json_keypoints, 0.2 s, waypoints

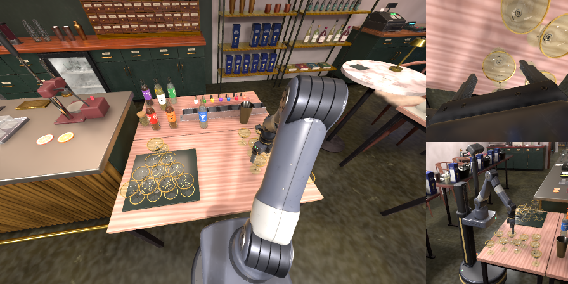R 460 -165 138, 1 1 -100, 47 -88 -1, 98. Base. Head -7 48. Camera 20 143 777, 66 -8 -74, -12 -99 0
{"arm": {"points": [459.2, -166.3, 258.3, 431.8, -112.8, 138.8, 487.8, -216.8, 137.9]}, "base": [0.0, 0.0, 0.000], "head": [-0.123, 0.837]}

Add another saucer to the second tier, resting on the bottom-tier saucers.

{"arm": {"points": [458.4, -169.9, 247.1, 431.2, -117.2, 127.2, 486.7, -221.6, 127.0]}, "base": [0.0, 0.1, 0.000]}
